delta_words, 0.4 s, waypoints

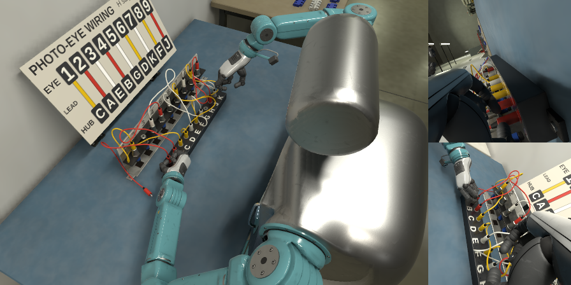R 52 716 762, -1 100 0, -94 -1 -34, 14, tips 18 27 107, 17 67 108, 6 44 74. L -160 856 577, -60 41 68, -72 8 -69, 8, tips 17 -30 106, 18 -63 108, 6 -45 65. Base. Camera 909, 0 80 60, 100 0 0

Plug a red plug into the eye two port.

R right 0t500500500i500499500m500500500 L right 51 up 49 near 69 tipnear 4 tipright 3 open 4t500504501i500496500m500501508 B500500500
